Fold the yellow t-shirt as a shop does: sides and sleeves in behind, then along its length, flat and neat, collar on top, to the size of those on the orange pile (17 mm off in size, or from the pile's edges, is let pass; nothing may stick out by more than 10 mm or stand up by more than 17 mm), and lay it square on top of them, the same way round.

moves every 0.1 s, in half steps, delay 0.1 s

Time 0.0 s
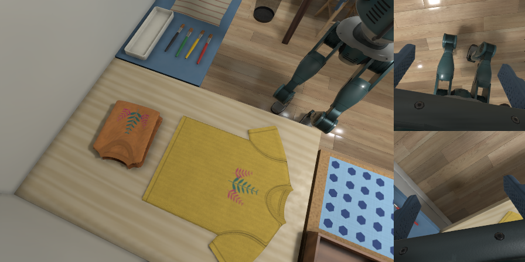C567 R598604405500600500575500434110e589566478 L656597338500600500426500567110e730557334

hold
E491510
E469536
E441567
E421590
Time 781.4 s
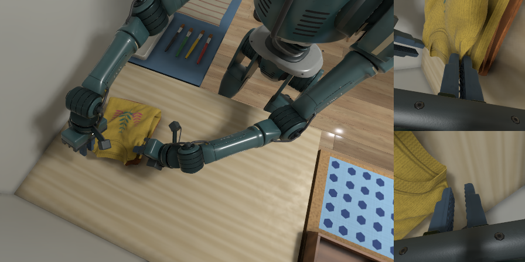C567 R418654294465589471457457421015e470600377 L456654295419553525550585484004e570632312

R500482500 L501496501
R501478499
R499478499
R499478499
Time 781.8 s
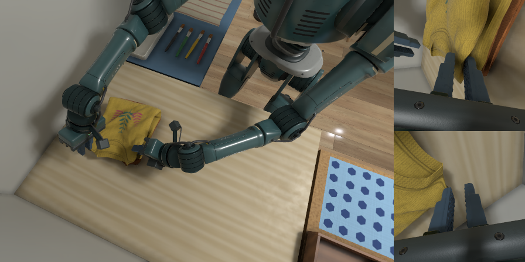C567 R419650294465589472457458420015e470598377 L456654296418552524551585486014e570633312

hold
hold
R500500500
hold
R500500500500500500503
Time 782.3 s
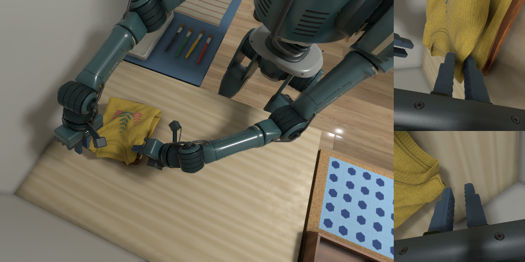C567 R418647293465589472457458420015e470597377 L456654295418553524551585486014e570633312

R501498501 L503498500
R503494503499500499500 L506498497
R503490506497498497500 L510500496499500499500
R504488507499498496505 L511500497
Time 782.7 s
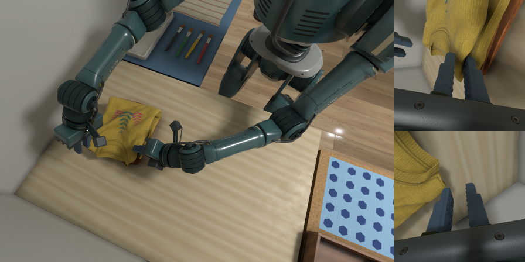C567 R419647294465589472457458420018e469597378 L457654295419553524551585486014e570633312

R504488507499498496500 L511500497
R506486506499498496503 L513500496
R504488507500496497500 L513500496
R506488506500496497500 L513500496
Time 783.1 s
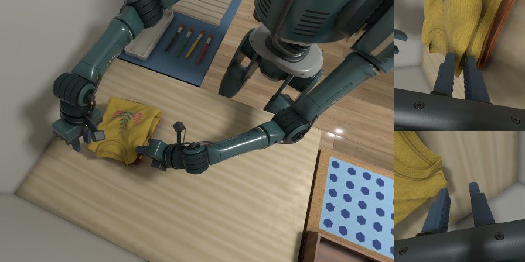C567 R420644295469590470457458420026e467597380 L460654294419553524551585485014e573634311

R503488506499498496500 L511500497
R504490504499498496504 L508500497
R503494503 L506500497
R503496503 L506500497
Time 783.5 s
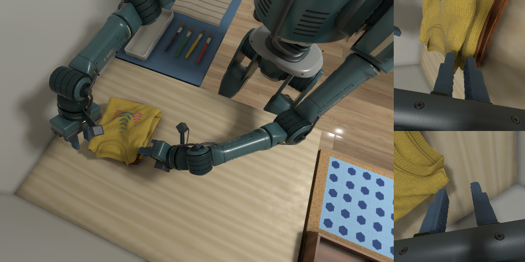C567 R421641296472591469458459419030e466596383 L462654294419553524551585485014e575636311

hold
hold
hold
R504492507499496496505 L504496499499498499503
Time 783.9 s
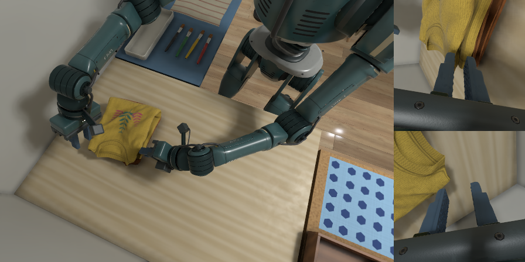C567 R421641297472591469458459419030e465596383 L463654293419553524551585485014e575636310

R510482513497492492515 L511494497499498496506
R518472521496490484500 L518490499497496494500e510508504
R527464527496486482512 L524488502499494493500
R532460533496484479500 L525486506499494493500
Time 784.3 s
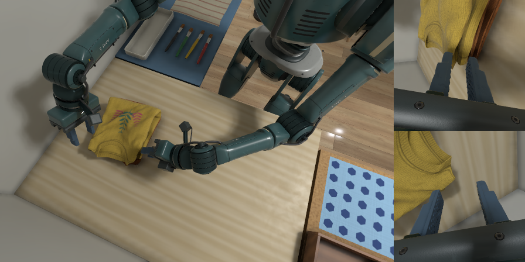C567 R424637300481592465459460418049e463596387 L466652293420556521554583485020e577637311

R534460534496484479513 L527488510499494493504
R535462533496484479500 L527488516499494493500
R538462536496484479511 L525490520499494493503
R539462537494484477500e490506532 L524490524497496494500
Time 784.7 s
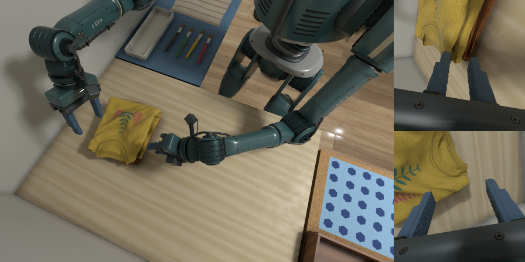C567 R430629306497592461463463415067e459595395 L471650295422560518558580487024e581640311

R541462538494484477508 L525490528497496494503
R544464541497484477500 L524490535500494494500
R546462541499486479508 L524490544500492494500
R549464544497486477500 L525490554499494496500
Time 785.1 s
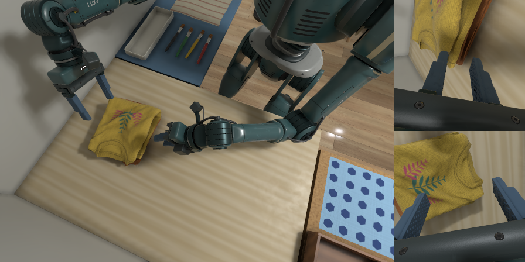C567 R440620316518589459469466411088e457596403 L477647302424564513563577489030e584643314

R551464545497486477506 L524490558499494496504
R546468541497486480500 L521492555500496494500
R539474534499488484500 L518494550500496494500
R530482524499492487500 L514496540
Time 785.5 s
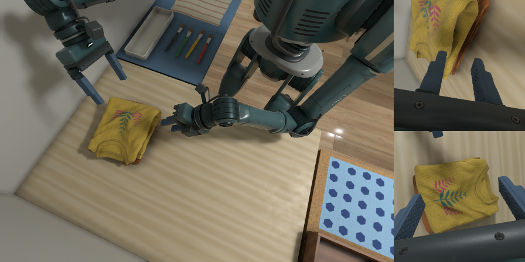C567 R450612325535584459473468409098e456597410 L482645314426566509566575491034e586646319

R523486517500494492500 L508496528500498500500
R511492509500496494500 L503498514
R503498503500498497503
hold
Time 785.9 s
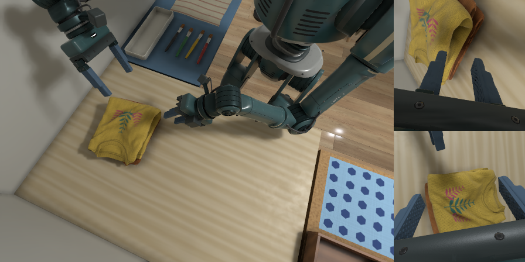C567 R454610328541582461474469408098e456597413 L483645319426567508566574492034e587648322

hold
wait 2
R496506507499500501500
R489512517496502504500
R480520528493502507500
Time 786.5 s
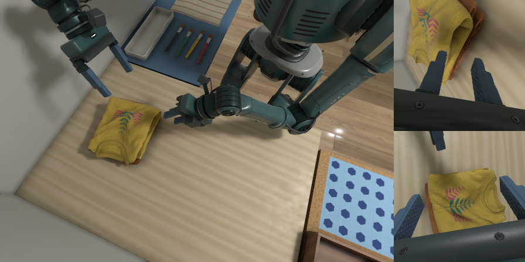C567 R454610328541582460475469408101e456597414 L483645319426567508566574492034e587648322

R476526535491502508500
R479526535493502507500
R480520531494502506500
R486514523496502504500
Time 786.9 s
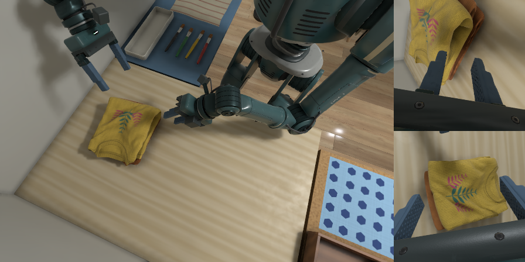C567 R449615335536582455475462411101e456600423 L483645319426567508566574492034e587648322

R491510514496500504500
R496506507
hold
hold
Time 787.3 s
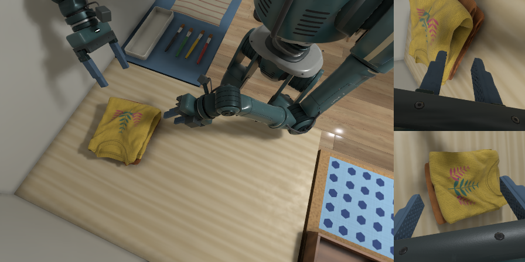C567 R447617339533582453476459412101e456601429 L483645319426567508566574492034e587648322

hold
R497506506497502503496 L501504501500500500503
R493516513493504507490 L500506503500502500506
R489526523486508511500 L500508506
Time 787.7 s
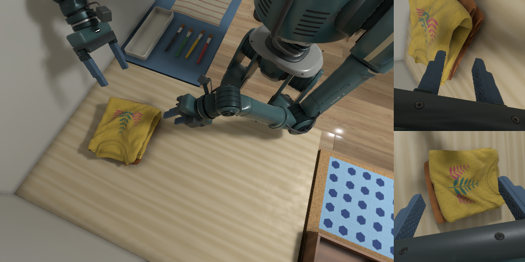C567 R446618339532581451475457413092e457601430 L483645319426567508566574492040e587648322

R486530525483510514494 L500510506500502503503
R484534527483510517500 L499514507501502504500
R484534521483508517494 L497514508501502504503
R484536518483508517500 L493514510500502503500
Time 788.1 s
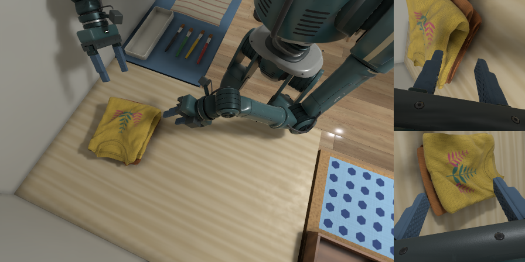C567 R443625345519578440475445420080e460602443 L483647320425565510565576491046e589649323

R484536515483510517494 L493512510500502503500
R486538511483510517500 L491512511500502503500
R487538510483510517493 L490512510501502504506
R489538506483510517500 L490512510501504504500
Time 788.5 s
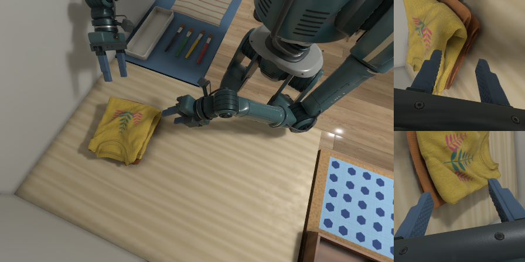C567 R440633347505571430478432430068e464600455 L481650323424563511563577490050e590650325

R492538503483510517495 L489512511500504503503
R493540499483510517500 L486514511500502503500
R492540494483512514495 L484514510501502504504
R490542490483514514500e513524507 L482514513501504504500
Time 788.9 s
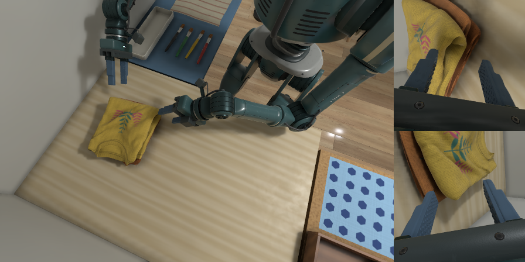C567 R438642348491562422482422440056e467599461 L478653325422562513561579489058e589650326

R489542489483514514496e513534501 L479512513501504504500
R489538489484512513500e514540497 L479510513501502504500
R492532489487510510500 L482510510501502504503
R494522491490508507500 L484508507
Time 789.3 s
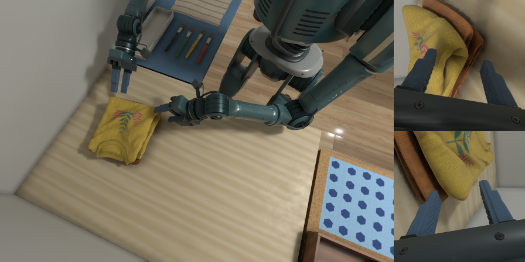C567 R436650345478551417484414452051e470605462 L474656327421559516558581489062e588650327

R494516494494506506500 L490504504
R496508499 L494502503
hold
hold
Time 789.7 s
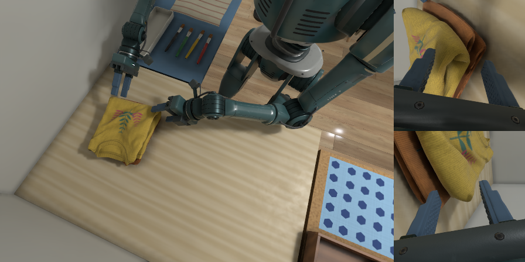C567 R435653344473547416486412456051e472612461 L472657328420558516557581489062e587649328

hold
R500500497
R500500494 L497500500
R497502492 L496500501
R496502490 L493498501500502503500
R496500490 L493500501
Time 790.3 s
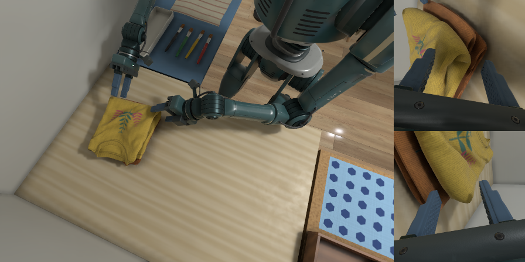C567 R435653344474547416486412455051e472613460 L472656328420558516557581489062e586649328

R496500490 L492500500
R497502489 L490500501
R497500489 L490500501
R496500490 L493500501
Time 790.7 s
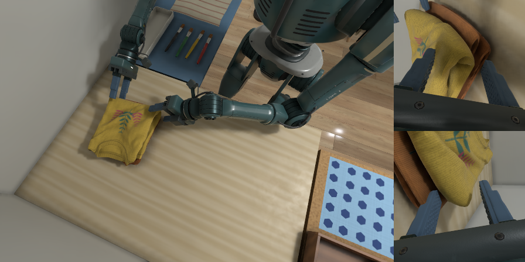C567 R434653341474547416486412456051e472614458 L470656329420557517556582488062e585648328

R496500490 L493498501
R496500490 L493498501
R497500492 L493500501
R497502494 L496500501
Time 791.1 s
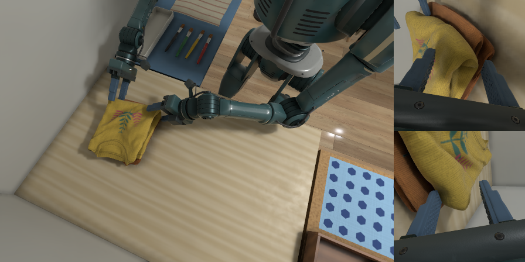C567 R433653339474547416486412456051e472616456 L468656329420557517556582488062e583648328

R499502496
Le501500493
hold
hold
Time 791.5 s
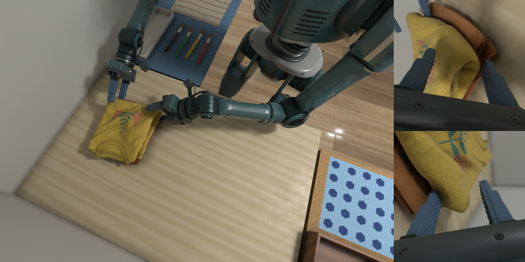C567 R433653338474547416486412455051e471616455 L468656329420557517556582488062e583647328

hold
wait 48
R500502503501500501497 L497502500500500500497
R500504503
R500506503500500500497
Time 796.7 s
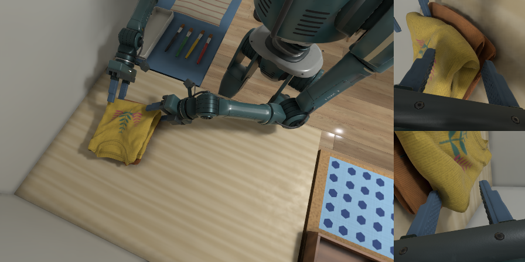C567 R433654338473547416486412455048e471617455 L467656329420557517556582488061e583647327

R501506504 L500500500499498501497
R501508504500500500497 L500502500
R500506503 L501502501500500500497
R500508503500500500497 L501502499
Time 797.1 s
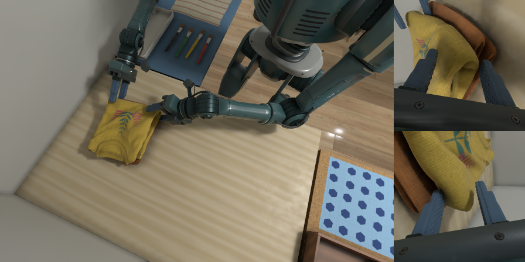C567 R433655339473547416486412455042e472617455 L467657329419557516556582488056e583648328

R501510504 L501502499500500500497
R501510504500500500497
R501512504 L500502500500500500497
R501512504503500500497 L501502499
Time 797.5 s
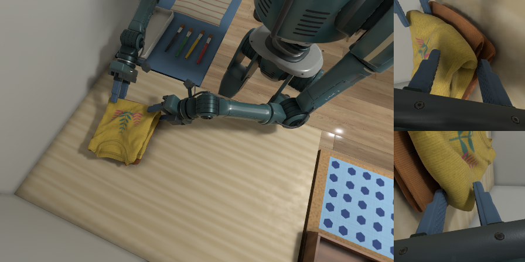C567 R433656340473546416486411456036e472617456 L467657329419557516556582488050e583648327

R501514504 L501504499500500500497
R501512504501500499497
R501514504 L500502500501500499497
R503510503501500499497
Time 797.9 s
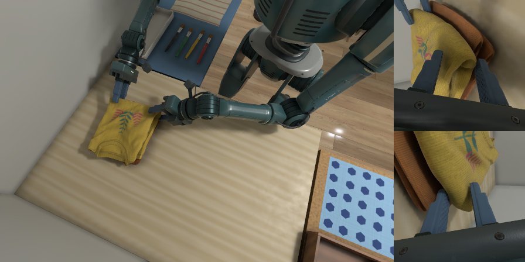C567 R433657340473546416486411456028e472617456 L468657329419557516556582488044e584648327

L500500500500500500497
R501506501503500500497
L500500500500500500497
R500504500501500499497
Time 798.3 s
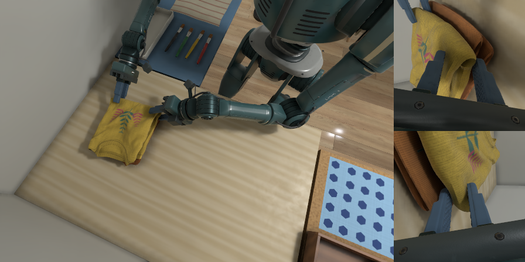C567 R433658341473547416486412455022e473617456 L468657329419557516556582488038e584648327

L500500500500500500497
R500502500500500500497
L500500500500500500497
R499500499500500500497
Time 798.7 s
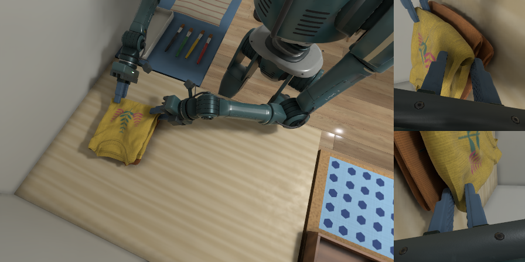C567 R433659341473547416486412455015e473617456 L468657329419557516556582489032e584648327

L500502500500500500497
R500500500500500500497
L500500500500500500497
R500500500500500500497
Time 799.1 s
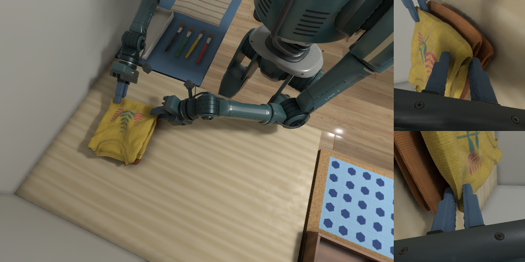C567 R433659341473547416486412455011e473617456 L468657329419557516556582489026e584648327

L500500500500500500497
hold
L499500501500500500497
hold
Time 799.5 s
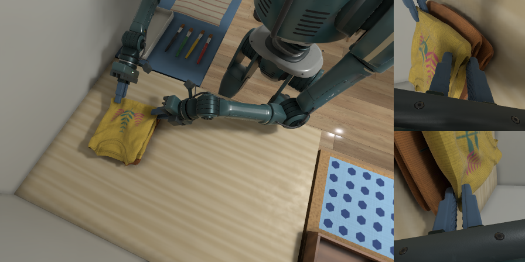C567 R433658341473547416486412455008e473617456 L468657329419557516556582489020e584648327

L500500500500500500497
hold
L500500500500500500497
hold
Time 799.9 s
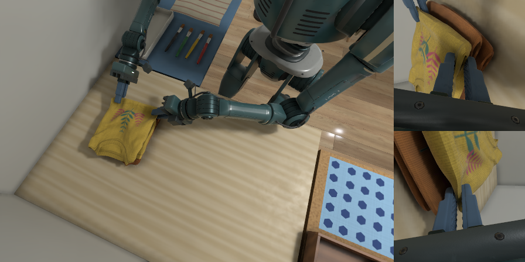C567 R433658341473547416486412455008e473617456 L468657329419557516556582489014e584648327

L500500500500500500497
hold
L500500500500500500497
hold
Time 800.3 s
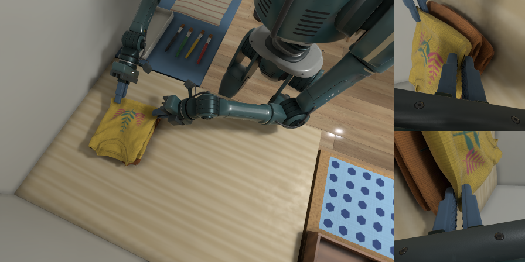C567 R433658341473547416486412455008e473617456 L468657329419557516556582489008e584648327

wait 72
R500498500
R500498503
R500496506 L499500501
R500496506 L499500504501500499500
